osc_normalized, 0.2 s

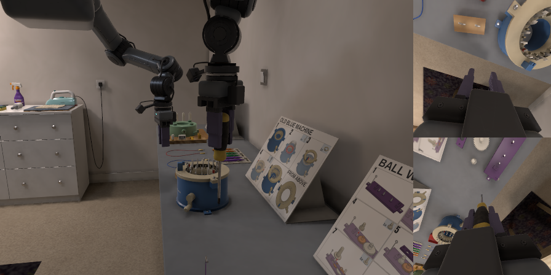R 313 -312 321, 0 0 -100, -84 -54 0, 30. L 311 214 191, 0 -1 -100, 0 -100 1, 36. Base. Camera 66 -885 473, 34 91 -23, 94 -35 1

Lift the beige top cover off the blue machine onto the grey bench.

[-0.001, 0.000, 0.002, 0.000, 0.000, 0.000, 1.00, 0.000, 0.000, 0.000, 0.000, 0.000, 0.000, 0.24, 0.058, -0.217, -0.157]
